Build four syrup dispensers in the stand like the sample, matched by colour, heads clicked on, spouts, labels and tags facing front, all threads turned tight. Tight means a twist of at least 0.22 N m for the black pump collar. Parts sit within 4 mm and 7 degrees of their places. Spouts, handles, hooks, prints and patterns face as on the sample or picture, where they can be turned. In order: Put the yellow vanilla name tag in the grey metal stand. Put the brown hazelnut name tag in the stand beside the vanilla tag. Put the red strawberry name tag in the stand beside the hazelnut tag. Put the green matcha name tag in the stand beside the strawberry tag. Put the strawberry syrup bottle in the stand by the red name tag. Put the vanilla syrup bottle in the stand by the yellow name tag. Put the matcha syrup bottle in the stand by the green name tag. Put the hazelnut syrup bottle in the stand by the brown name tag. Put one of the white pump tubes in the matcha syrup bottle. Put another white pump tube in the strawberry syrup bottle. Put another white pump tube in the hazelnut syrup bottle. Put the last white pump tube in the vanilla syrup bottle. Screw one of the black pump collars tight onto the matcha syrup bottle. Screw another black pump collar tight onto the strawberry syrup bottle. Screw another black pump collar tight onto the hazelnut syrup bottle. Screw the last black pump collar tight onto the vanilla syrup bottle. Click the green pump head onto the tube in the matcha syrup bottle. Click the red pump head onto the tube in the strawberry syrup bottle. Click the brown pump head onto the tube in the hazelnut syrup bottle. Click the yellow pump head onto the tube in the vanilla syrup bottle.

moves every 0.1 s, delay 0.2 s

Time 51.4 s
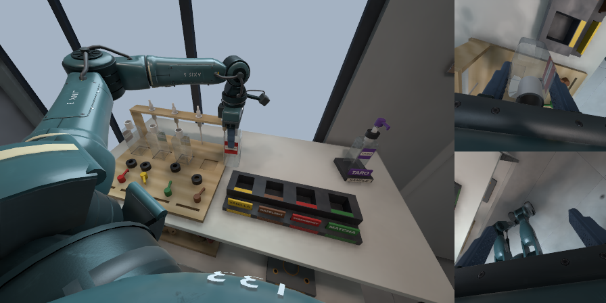C541 R617544236500600501551501414110e615518166 L511585366500600500479500402055e439524346 E539540

L556497470
L556497470500502500500
L556498470500502500500
L556499470500502499500
L554503471500502499500
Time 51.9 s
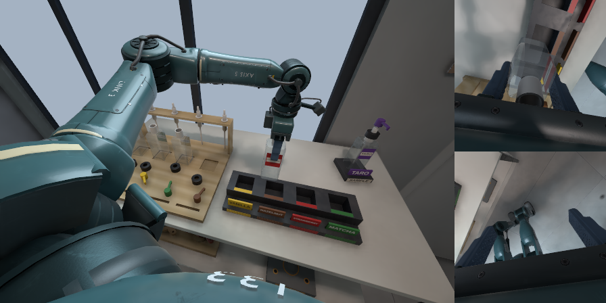C541 R617544236500600501551501414110e615518166 L546583348500600500474500403055e468521347 E539540

L548509474500502500500e548503487
L534514482e534504489
L518516491
L506511497
hold
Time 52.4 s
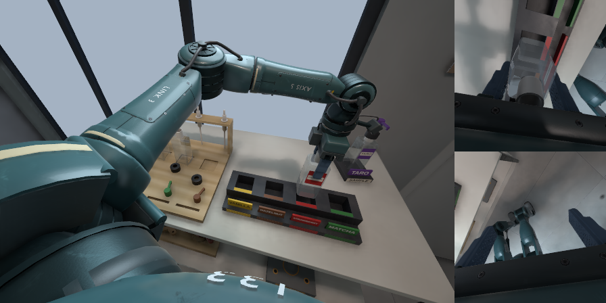C541 R617544236500600501551501414110e615518166 L564589338500600500472500404055e490523342 E539540

hold
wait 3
L499500501
hold
hold
hold
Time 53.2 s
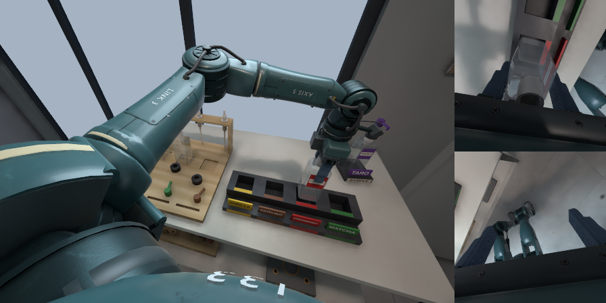C541 R617544236500600501551501414110e615518166 L564590338500600500472500404055e490524342 E539540

L500506500
L500513500500501499500
L500520500
L500524500
L500525499
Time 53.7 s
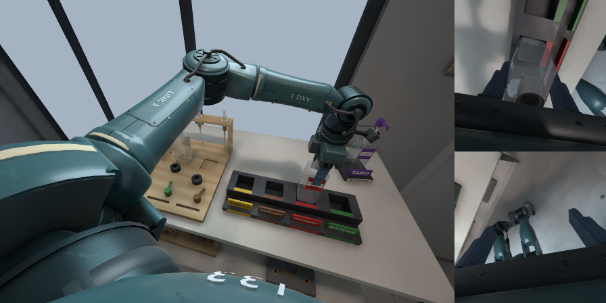C541 R617544236500600501551501414110e615518166 L564595338501600500471500404055e490526342 E539540

L501521500
L500512500
hold
hold
L500500500500500500513
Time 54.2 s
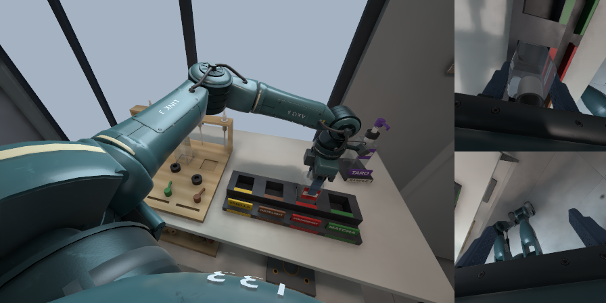C541 R617544236500600501551501414110e615518166 L564604338501600500471501404055e491531343 E539540

hold
hold
hold
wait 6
L501487500
L500473500
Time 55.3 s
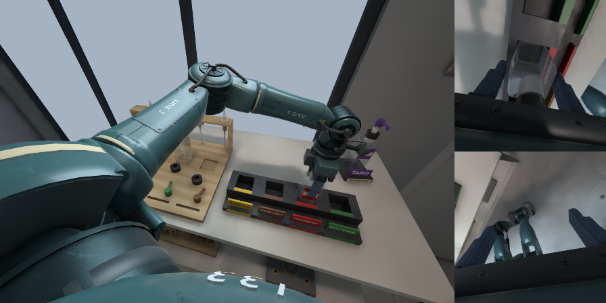C541 R617544236500600501551501414110e615518166 L564604338501600500471501404068e491531342 E539540

L499463500
L496460502500499500500
L486466507500496500500
L473477513500492501500
L458484520500485501500e460487509
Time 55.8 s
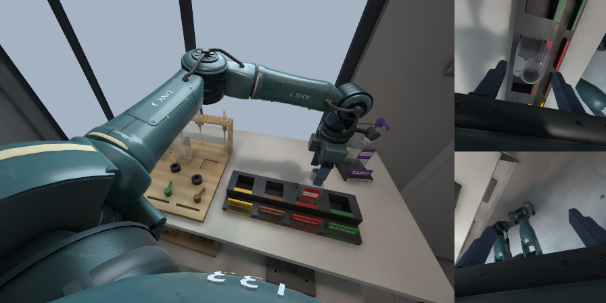C541 R617545236500600501551501414110e615518166 L562586339501600501474501404068e486522343 E539540

L448489524500479500500
L444493526500475500500
L443496527499475500508
L443497528499475501500
L443497527500475501500
